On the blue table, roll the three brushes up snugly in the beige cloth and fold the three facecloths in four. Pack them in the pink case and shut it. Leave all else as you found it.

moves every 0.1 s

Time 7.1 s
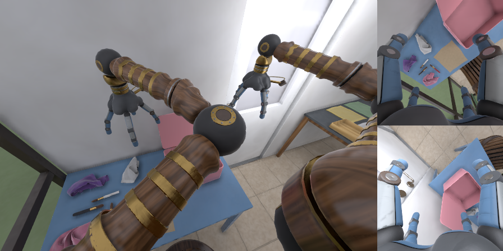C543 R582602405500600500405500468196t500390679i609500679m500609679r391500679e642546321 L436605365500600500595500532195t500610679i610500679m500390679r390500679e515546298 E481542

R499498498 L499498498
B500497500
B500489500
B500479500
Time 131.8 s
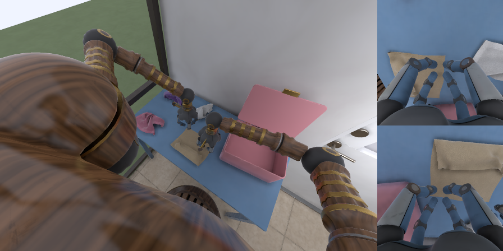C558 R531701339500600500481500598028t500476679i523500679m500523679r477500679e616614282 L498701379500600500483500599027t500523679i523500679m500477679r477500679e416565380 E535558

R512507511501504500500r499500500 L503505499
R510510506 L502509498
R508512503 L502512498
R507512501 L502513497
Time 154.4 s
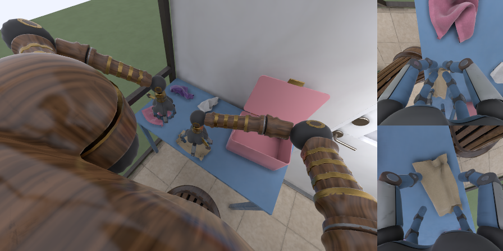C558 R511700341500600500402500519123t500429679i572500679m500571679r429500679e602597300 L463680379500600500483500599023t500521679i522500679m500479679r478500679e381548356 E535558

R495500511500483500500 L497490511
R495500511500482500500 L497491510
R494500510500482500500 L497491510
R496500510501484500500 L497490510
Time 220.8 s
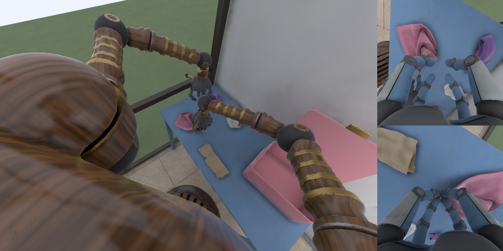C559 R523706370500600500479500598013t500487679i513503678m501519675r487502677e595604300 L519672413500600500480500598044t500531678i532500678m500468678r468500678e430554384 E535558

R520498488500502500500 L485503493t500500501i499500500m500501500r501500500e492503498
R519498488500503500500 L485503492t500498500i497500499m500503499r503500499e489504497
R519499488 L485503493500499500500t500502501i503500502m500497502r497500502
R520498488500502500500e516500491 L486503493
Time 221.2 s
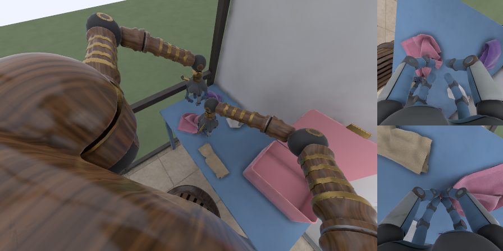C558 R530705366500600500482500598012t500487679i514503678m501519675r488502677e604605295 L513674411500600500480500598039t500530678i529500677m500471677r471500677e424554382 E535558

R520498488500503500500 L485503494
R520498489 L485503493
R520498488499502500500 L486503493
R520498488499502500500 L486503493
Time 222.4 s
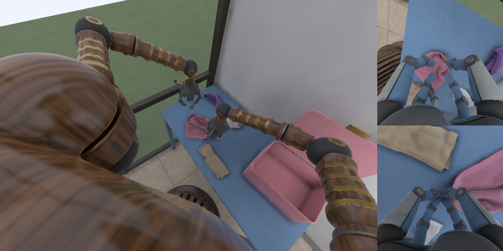C558 R545706358500600500488500599012t500487679i514503678m501519675r488502677e617605287 L502679407500600500480500598043t500531679i531500679m500469679r468500679e415555379 E535558

L500516476500491500500
L500520472500490500500e502516501
L500519472500490500500e503516501
L500519472500489500500e500517500
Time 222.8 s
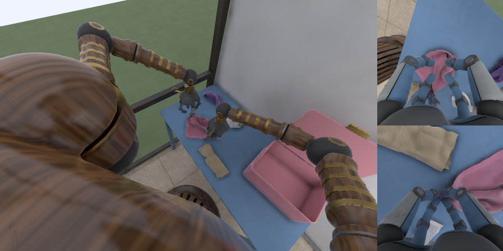C558 R545706358500600500488500599012t500487679i514503678m501519675r488502677e617605287 L502687397500600500465500594043t500531679i531500679m500469679r468500679e415560379 E535558

L500519473500489500500
L499519473500490500500
L499518473500490500500
L499519472500489500500
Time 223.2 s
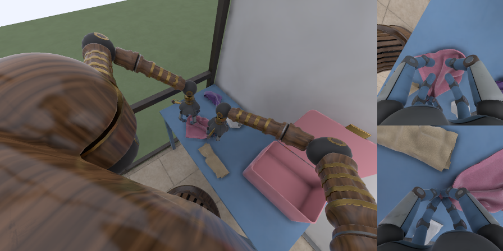C558 R545706358500600500488500599012t500487679i514503678m501519675r488502677e617605287 L501696385500600500451500587043t500531679i531500679m500469679r468500679e414568378 E535558

L500519472500490500500
L500519473500490500500
L500520473500491500500
L500521475501495500500
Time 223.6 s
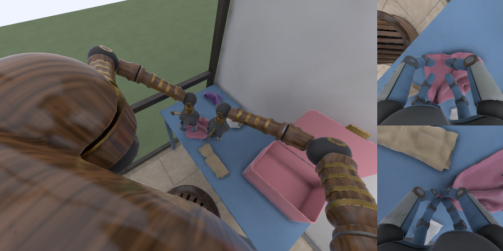C558 R545706358500600500488500599012t500487679i514503678m501519675r488502677e617605288 L501706374500600500438500578043t500531679i531500679m500469679r468500679e413579376 E535558

L500521478
L500512487500500500500
L500503495
hold
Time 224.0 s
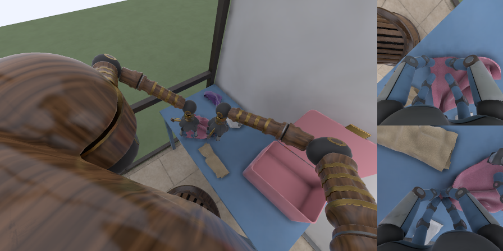C558 R545706358500600500488500599012t500487679i514503678m501519675r488502677e617605288 L501712368500600500437500577043t500531679i531500679m500469679r468500679e413585375 E535558

hold
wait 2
L500502499
L500506498
L500506498
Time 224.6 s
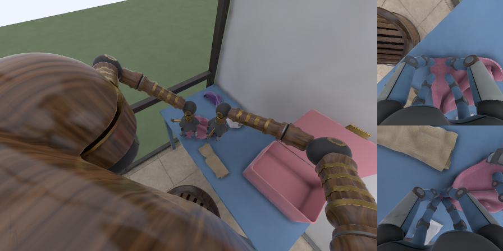C558 R545706358500600500488500599012t500487679i514503678m501519675r488502677e617605288 L501714368500600500437500577043t500531679i531500679m500469679r468500679e414586375 E535558

L500504499
L500504499
L500503498
L500502498i501500500
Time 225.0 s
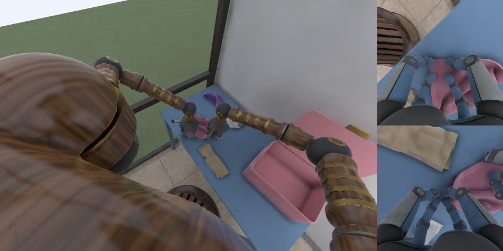C558 R545706358500600500488500599012t500487679i514503678m501519675r488502677e617605288 L501716368500600500437500577043t500531679i531500679m500469679r468500679e414587375 E535558

hold
L500502499t500501500
hold
Lt500498500i498500500m500502500r502500500
L501502499t500496500i496500500m500504500r504500500e505502502
L501502500m500504500r504500500
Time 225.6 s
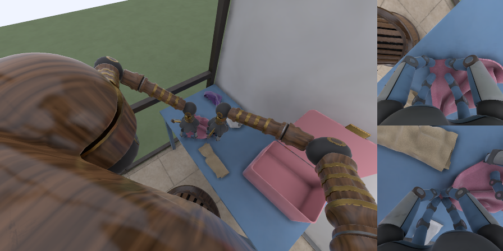C558 R545706358500600500488500599012t500487679i514503678m501519675r488502677e617605288 L501716368500600500437500577041t500530678i530500678m500470678r470500679e414587375 E535558

L501501500t500496500i496500500m499504500r504500500
L502501500t500497501i496500501m499504501r504500501
L502502500t500497501i496500501m499504501r504500501
L502502500t500496500i496500500m499504500r504500500
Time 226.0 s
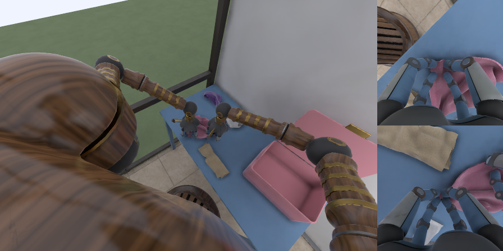C558 R545706358500600500488500599012t500487679i514503678m501519675r488502677e617605288 L502716369500600500437500577029t500524679i525500679m501476679r475500679e415587376 E535558

L502502500t500496500i495500500m499505500r505500500
L502502500t500496500i495500500m500505500r505500500
L502502500t500496500i496500500m500504500r505500500
L502502500t500496500i495500500m500504500r505500500
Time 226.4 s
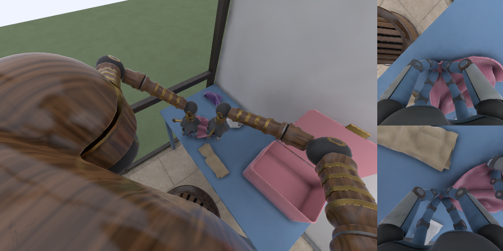C558 R545706358500600500488500599012t500487679i514503678m501519675r488502677e617605288 L503716370500600500437500577017t500519678i519500679m501482678r481500679e416587376 E535558

L502502500t500496500i496500500m499504500r505500500
L502502500t500496500i496500500m499504500r505500500
L502502500t500496500i495500500m500504500r505500500
L502502500t500501500i494500500m500505500r500500499
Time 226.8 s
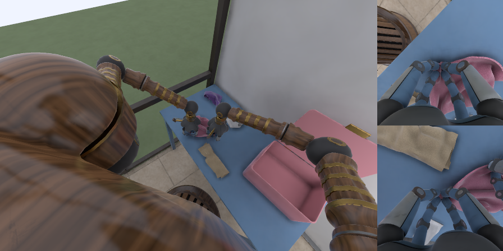C558 R545706359500600500488500599012t500487679i514503678m501519675r488502677e617605288 L504715370500600500437500577012t500516679i516500680m501485679r484500680e417587377 E535558

Lt500497499i496500498m499503498r504500498
Lt500493497i491500495m500508495r510500495
L501503500t500490495i487499492m500512493r514500493
Lm500513493r514500493
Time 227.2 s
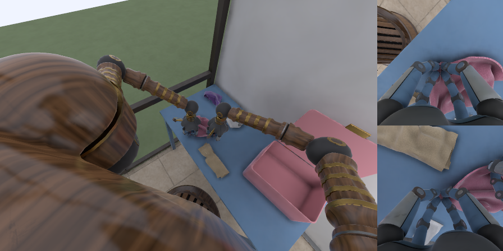C558 R545706359500600500488500599012t500487679i514503678m501519675r488502677e617605288 L504716371500600500437500577010t500515679i515500679m500485679r485499679e417587377 E535558

hold
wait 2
R502493500 L502491501500502500500
R503487500 L503479504500505500500
R503484500 L503473505500507500500
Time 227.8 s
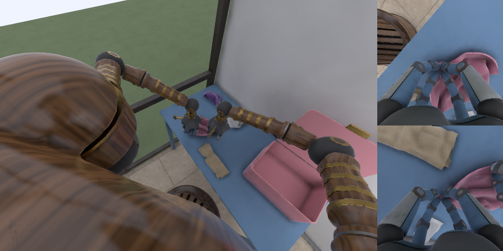C558 R546703358500600500488500599012t500487679i514503678m501519675r488502677e617604287 L504710372500600500441500580010t500515679i515500679m500485679r485499679e417583377 E535558

R502483499 L503471506500507500500
R502481498500502500500 L505472507500509500500
R501479498500503500500e503491502 L506473509500511500500
R501477498500503500500 L507474510500512500500
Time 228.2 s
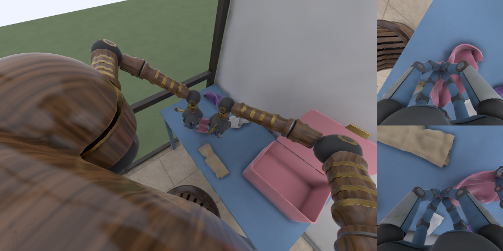C558 R546695359500600500491500600012t500487679i514503678m501518675r488502677e620600288 L507699376500600500453500588010t500515679i515500679m500485679r485500679e418573379 E535558

R501477498500503500500 L507474510500512500500
R501477497 L507475510500512500500e509480505
R502477497500502500500 L507474510500511500500e511478505
R501477497500503500500e501496501 L507474510500511500500e509481504
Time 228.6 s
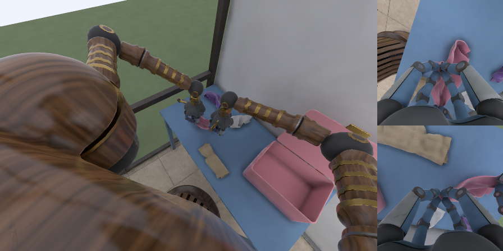C558 R547685358500600501495499600012t500487679i514503678m501518675r488502677e622596287 L510688381500600500470500595010t500515679i515500679m499486679r484500679e421562381 E535558

R500477497499503500500e501491503 L507474510500512500500
R499476496499503500500e501489504 L507473508500511500500
R499475497500503500500e502489503 L506473506500509500500
R498474497500503500500 L506472504500508500500
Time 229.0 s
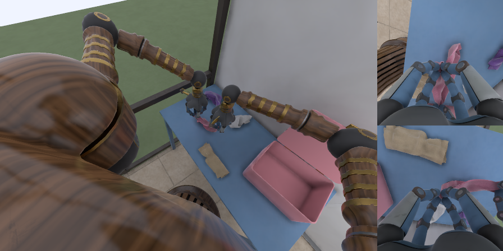C558 R546675357500600500499500600012t500487679i514503678m501518675r488502677e624591288 L512677385500600500485500599010t500515679i514500679m499486679r484500680e422553381 E535558

R498474497 L506472504500508500500
R498474497500502500500 L506472505500509500500
R498474496500503500500 L506473505500509501500
R498475496500503500500 L507472505500509501500e508486501
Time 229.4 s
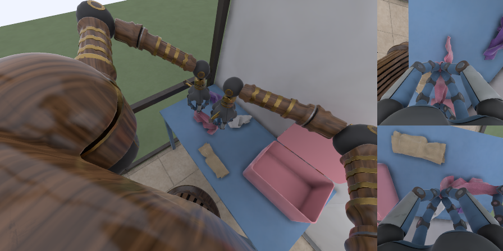C558 R545664356500600500503500600012t500487678i514503678m501518675r488502677e625587289 L515665387500600500499500600010t500515679i514500679m499486679r484501680e423546381 E535558

R499475497500503500500 L507472504500509500500e506486500
R499474497500503500500 L506472504500508500500e503487499
R498474497500503500500 L506473504500508500500e503490499
R497474497 L506472505500509500500e503490499
